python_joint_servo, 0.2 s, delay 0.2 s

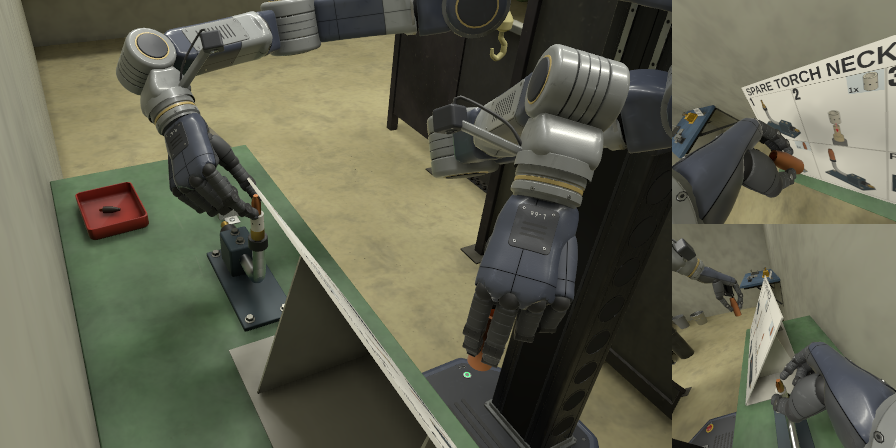R joints 31 78 -79 56 128 -83 -25, 514 -71 184, -60 34 -72, 49 87 0, 13, tips 15 27 124, 15 67 125, 6 43 74, -10 40 66, -21 39 59. L joints -55 64 63 128 -68 -92 -20, 402 268 207, 0 0 -100, -77 -64 0, 17, tips 15 -30 124, 24 -62 126, 6 -61 126, -10 -43 56, -22 -42 51. Torso joints 574. Base. Camera 720 545 607, -39 -72 -58, -89 45 4
right.servo_j([0.544, 1.364, -1.378, 0.969, 2.234, -1.454, -0.431])
right.gripper.move(0.013)
right.move_thumb(0.015, 0.027, 0.124)
right.move_index(0.015, 0.067, 0.125)
right.move_middle(0.006, 0.043, 0.074)
right.move_ring(-0.010, 0.040, 0.066)
right.move_little(-0.021, 0.039, 0.059)
left.servo_j([-0.959, 1.122, 1.100, 2.242, -1.195, -1.604, -0.355])
left.gripper.move(0.017)
left.move_thumb(0.015, -0.030, 0.124)
left.move_index(0.024, -0.062, 0.126)
left.move_middle(0.006, -0.061, 0.126)
left.move_ring(-0.010, -0.043, 0.056)
left.move_little(-0.022, -0.042, 0.051)
torso.move(0.574)
base.move(0.000, 0.000, 0.000)

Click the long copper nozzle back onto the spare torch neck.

right.servo_j([0.331, 1.335, -1.329, 0.556, 2.346, -1.760, -0.542])
right.move_middle(0.006, 0.044, 0.074)
left.servo_j([-0.959, 1.122, 1.099, 2.243, -1.196, -1.604, -0.356])
left.gripper.move(0.002)
left.move_thumb(0.017, -0.045, 0.120)
left.move_index(0.022, -0.052, 0.123)
left.move_middle(0.006, -0.054, 0.123)
left.move_ring(-0.010, -0.044, 0.056)
